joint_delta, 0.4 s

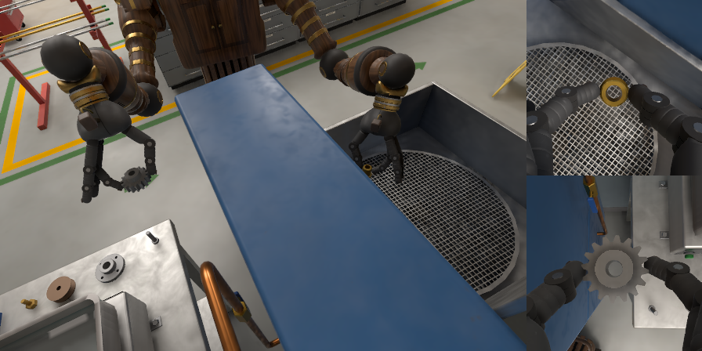R joints 59 3 84 13 -108 78, 755 -217 510, 56 17 -81, 30 -95 1, 49, tips 0 -34 145, 23 89 140, 0 33 146, -23 87 141. L joints 41 19 79 -141 94 -132, 724 305 320, 43 -35 -83, -69 -72 -6, 23, tips 0 21 145, 23 -81 144, 0 -20 146, -23 -79 145. Torso joints 935. Camera 1164 28 919, -63 1 -78, 18 97 -14

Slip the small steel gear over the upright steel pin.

R360522616432523571485t500510498i500501499m500487497r500501500 L596475509473576559485t500492498i500500500m500512496r500500500
